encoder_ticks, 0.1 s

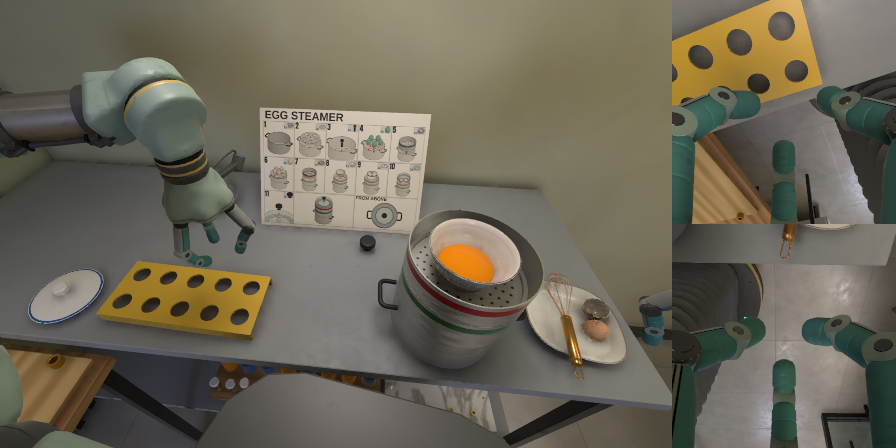R joints 127 71 -113 128 -111 114 -52, 349 -345 217, 0 0 -100, -36 -93 0, 30, tips 0 -23 146, 20 12 146, -20 12 146. L joints 113 62 -102 127 -112 111 -45, 374 290 198, 0 1 -100, 28 -96 -1, 43, tips 0 34 146, 24 -14 146, -24 -14 146. Torso joints 382. Base. Head 14 44. Camera 105 20 570, 70 17 -70, 24 -97 0
3494,2858,762,3504,785,3341,1460,30,0,-23,146,20,12,146,-20,12,146,3333,2756,890,3498,770,3306,1534,43,0,34,146,24,-14,146,-24,-14,146,382,0,0,2048,2207,2549

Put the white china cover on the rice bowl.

3494,2857,762,3503,784,3341,1460,30,0,-24,146,20,12,146,-20,12,147,3352,2871,842,3485,718,3329,1396,31,0,25,144,16,-9,143,-16,-9,143,382,0,0,2048,2207,2549
